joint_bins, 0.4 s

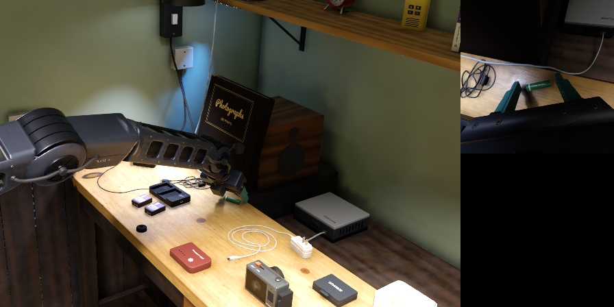R joints -48 82 26 35 -21 29 -12, 763 879 23, 21 58 -79, 94 -34 0, 69. Camera 953 -601 799, -12 91 -40, 99 16 5

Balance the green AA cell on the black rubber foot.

128 129 128 127 128 128 128 162
